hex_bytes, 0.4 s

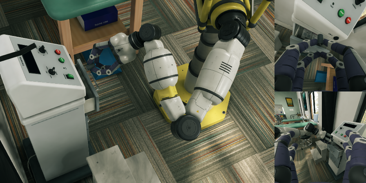R 22 1248 1554, -1 7 -100, -100 0 1, 202, tips 29 -117 235, 29 116 235, -29 116 235, -29 -116 235. L -121 1506 1182, -77 63 -9, -51 -53 68, 16, tips 29 21 233, 29 -21 233, -29 -9 230, -29 9 230. Camera 2420, 5 83 56, 100 -6 0

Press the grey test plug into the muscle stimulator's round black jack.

80080080080080080000080080080080080080080080080080080080062BACB9C87B97F3A07FE5800800800800800800800800800800800800
